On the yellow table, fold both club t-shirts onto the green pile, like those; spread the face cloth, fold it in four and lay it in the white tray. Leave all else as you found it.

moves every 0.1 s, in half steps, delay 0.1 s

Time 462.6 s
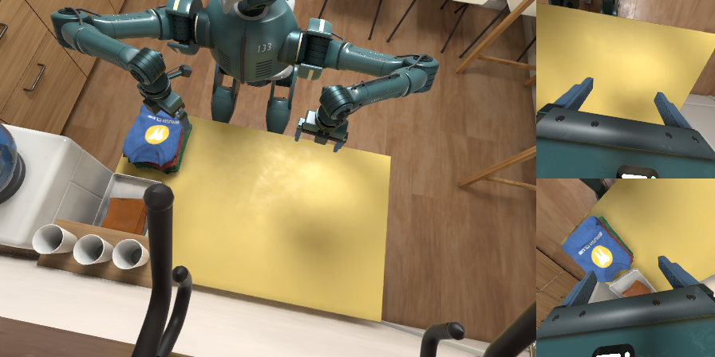C571 R441693362500600500580500440108e383658406 L548698347500600500596500471107e612661382

hold
hold
hold
hold
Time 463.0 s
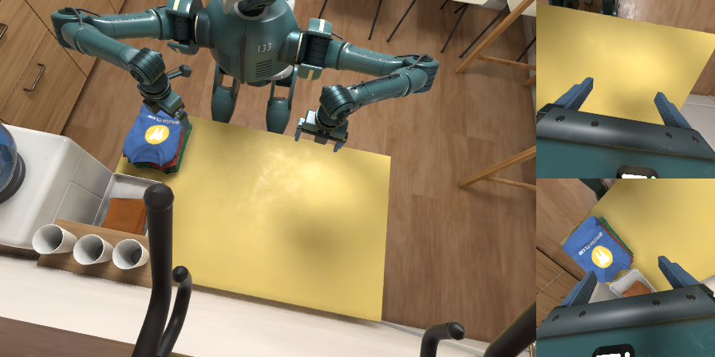C571 R441693362500600500580500439108e383658406 L548698347500600500596500471107e612661383

hold
hold
hold
hold
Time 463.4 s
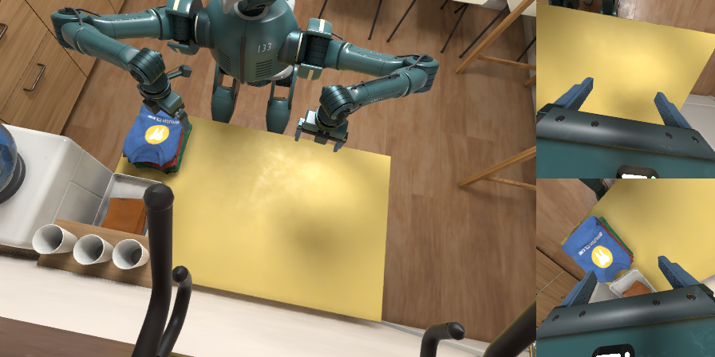C571 R441693362500600500580500439108e383658406 L548698347500600500596500471107e612661383

done
